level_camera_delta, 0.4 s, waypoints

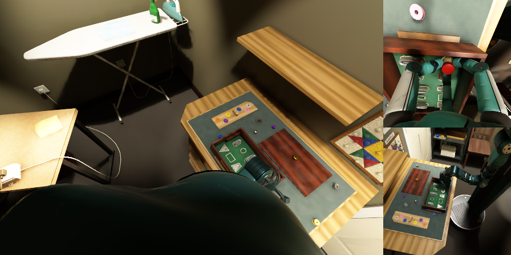R 267 716 142, -3 100 -2, -100 -3 -9, 22, tips 0 -18 152, 18 10 152, -16 9 152. Base. Camera 765, 0 86 52, 100 0 0

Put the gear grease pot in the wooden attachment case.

R500501500500500500492t500502499i497498499m502499499 B500500500
